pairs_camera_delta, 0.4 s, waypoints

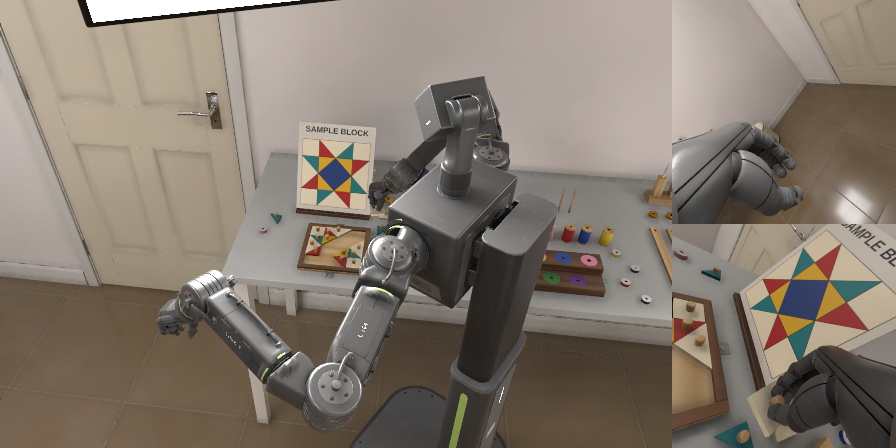R 127 -54 1782, 1 76 65, -51 -55 66, 5, tips 13 31 105, 19 49 105, 6 48 105, -8 35 49, -18 35 45. L -315 223 1210, 0 76 65, 89 29 -34, 17, tips 13 -25 104, 20 -54 105, 5 -54 105, -8 -33 56, -18 -33 50. Base. Camera 1200, -1 -76 -65

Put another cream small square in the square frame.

R: position x=-57 y=+46 z=-28 rotation rx=+0.3 ry=+8.7 rz=+7.3 grip=-5 thumb thumb_x=+0 thumb_y=+5 thumb_z=-2 index index_x=-1 index_y=-3 index_z=-1 middle middle_x=-1 middle_y=-2 middle_z=-1 ring ring_x=+0 ring_y=+0 ring_z=+1 little little_x=+0 little_y=+0 little_z=+0 | L: position x=-1 y=+2 z=+0 rotation rx=+0.1 ry=+0.0 rz=+0.0 thumb thumb_x=+0 thumb_y=+1 thumb_z=+0 index index_x=+0 index_y=-1 index_z=+0 middle middle_x=+0 middle_y=+0 middle_z=+0 ring ring_x=+0 ring_y=+0 ring_z=+0 little little_x=+0 little_y=+0 little_z=+0 | base forward=+0 left=+0 turn_left=+0.0
